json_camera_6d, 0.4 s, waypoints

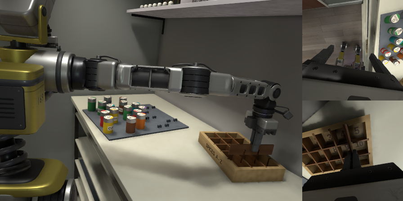R 364 166 825, -10 96 28, 18 29 -94, 4. L -474 -163 1029, -10 96 27, 99 6 16, 110. Base. Camera 444, 10 -96 -27
{"right": {"position": [0.364, 0.166, 0.825], "rotation": [0.978, 0.047, 0.202, 0.180, 0.290, -0.940], "gripper": 0.004}, "left": {"position": [-0.474, -0.163, 1.029], "rotation": [-0.137, -0.286, 0.949, 0.986, 0.055, 0.159], "gripper": 0.110}, "base": [0.000, 0.000, 0.000]}

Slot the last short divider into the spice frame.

{"right": {"position": [0.364, 0.172, 0.826], "rotation": [0.978, 0.047, 0.203, 0.181, 0.292, -0.939], "gripper": 0.000}, "left": {"position": [-0.474, -0.163, 1.029], "rotation": [-0.137, -0.285, 0.949, 0.986, 0.056, 0.159], "gripper": 0.110}, "base": [0.000, 0.000, 0.000]}
